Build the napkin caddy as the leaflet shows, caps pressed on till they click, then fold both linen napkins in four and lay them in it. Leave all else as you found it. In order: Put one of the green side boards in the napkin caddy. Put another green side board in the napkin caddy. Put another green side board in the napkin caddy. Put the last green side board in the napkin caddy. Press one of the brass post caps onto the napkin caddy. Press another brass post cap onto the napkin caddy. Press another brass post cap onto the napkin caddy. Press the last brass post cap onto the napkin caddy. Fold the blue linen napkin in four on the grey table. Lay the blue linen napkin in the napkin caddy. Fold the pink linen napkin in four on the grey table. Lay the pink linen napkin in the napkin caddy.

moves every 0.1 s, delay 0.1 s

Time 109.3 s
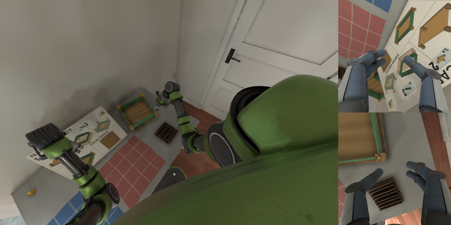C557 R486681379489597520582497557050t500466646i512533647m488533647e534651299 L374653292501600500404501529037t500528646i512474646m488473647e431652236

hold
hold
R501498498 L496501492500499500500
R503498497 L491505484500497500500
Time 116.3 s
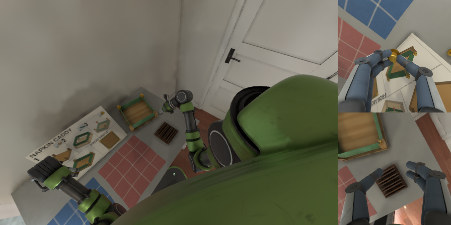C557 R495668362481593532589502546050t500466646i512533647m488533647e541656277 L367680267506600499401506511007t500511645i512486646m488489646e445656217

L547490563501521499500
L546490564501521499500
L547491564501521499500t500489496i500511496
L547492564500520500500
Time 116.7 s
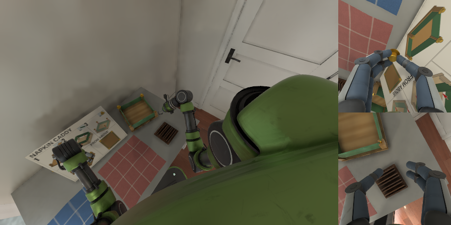C557 R496668362481593532589502546050t500466646i512533647m488533647e541656277 L383677288506600498406506534007t500511645i512486646m488489646e444656220

L548493564501520500500
L549494564501519499500
L550494563501518499500
L550495562501517499500
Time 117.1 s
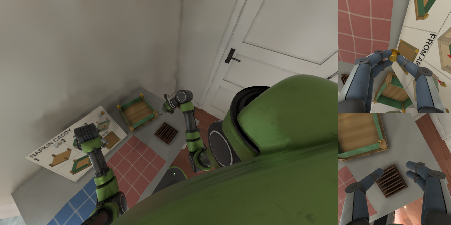C557 R496668361481593532589502546050t500466646i512533647m488533647e541656277 L399674309505600496417506555007t500511645i512486646m488489646e442655229

L550497561501516500500
L550501560501514500500
L548506557501513499500
L540514546500510499500
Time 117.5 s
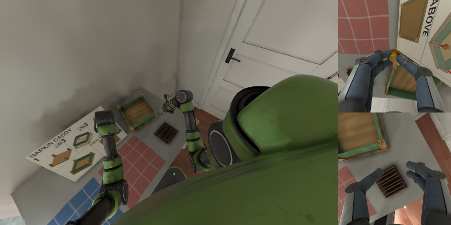C557 R496668361481593532589502546050t500466646i512533647m488533647e541656277 L416674330504600495428506570007t500511645i512486646m488489646e442652243

L529521533501508499500
R500499498501500500500 L516526518
R500499498 L507527508501502500500
L502522501
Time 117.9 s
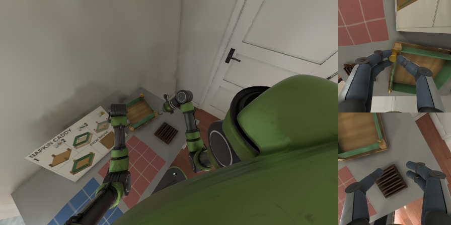C557 R495668361480593532589502546050t500466646i512533647m488533647e541656276 L427680343504600495436506577007t500511645i512486646m488489646e444649250

L501516499
L500508499
hold
hold
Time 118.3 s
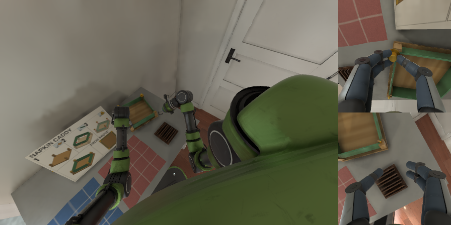C557 R496668361480592533589502546050t500466646i512533647m488533647e542656276 L427686344504600495436506577007t500511645i512486646m488489646e444650249

hold
L500499499
hold
L499500499
L499500498
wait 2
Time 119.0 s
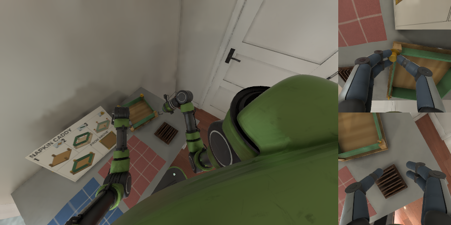C557 R496668361480592533589502546050t500466646i512533647m488533647e541656276 L427687344504600495436506577007t500511645i512486646m488489646e444650249

hold
L498500501
L497502504
L497504505
L498505503
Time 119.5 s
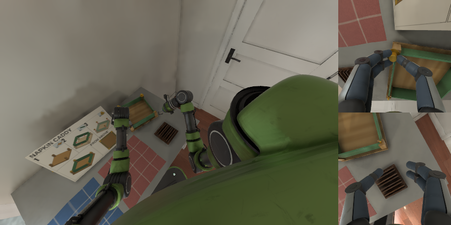C557 R496668361480592533589502546050t500466646i512533647m488533647e541656276 L427687344504600495436506577007t500511645i512486646m488489646e444650249

L499506501
L499506499
hold
hold
